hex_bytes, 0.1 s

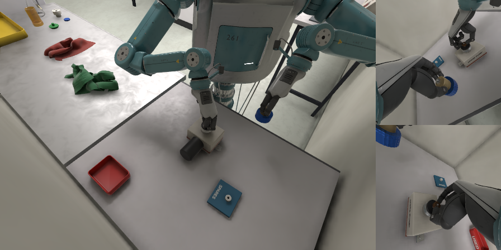R 81 527 409, 0 100 0, 24 0 -97, 5, tips 18 32 107, 19 60 109, 6 45 63. L 277 447 425, 0 100 0, 59 0 81, 25, tips 15 -26 124, 24 -66 126, 7 -66 125. Base. Camera 622, 3 79 61, 100 -3 0

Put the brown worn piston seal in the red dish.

806801808800800800EDB800800800800800800800800800800800800800800800E35800800800800800800800800800800800800
